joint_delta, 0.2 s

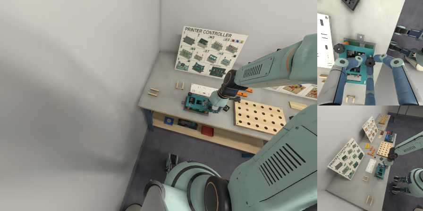R joints -1 17 123 -1 33 -159, 389 4 90, 0 0 -100, -94 33 0, 20, tips 0 -18 146, 16 9 146, -16 9 146. Torso joints 288. Base. Camera 32 227 669, 44 13 -89, 28 -96 0

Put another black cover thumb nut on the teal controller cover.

R499510498497497448485t500508497i490494495m509495495
